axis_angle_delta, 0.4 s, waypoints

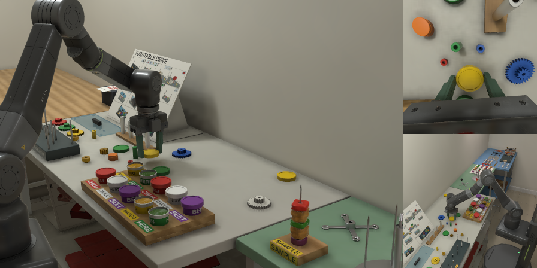R 558 274 38, 0 0 -100, 98 17 0, 57. Base. Camera -24 -1276 629, 42 85 -31, 89 -45 -2

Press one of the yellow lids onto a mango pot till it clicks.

position: -2.7 -3.7 5.1; rotation: 0.00 0.00 -1.00 12.7; gripper: 4.6
base: 0.0 0.0 0.0
